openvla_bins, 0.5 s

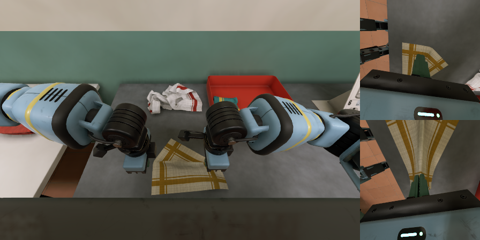R 92 136 451, 0 62 79, -1 -79 62, 1. L -110 139 448, 0 61 79, 0 -79 61, 0. Base. Head 0 52. Camera 562, 0 -62 -79

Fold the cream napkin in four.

128 126 112 129 129 129 0 128 127 112 128 128 128 0 128 128 128 128 128
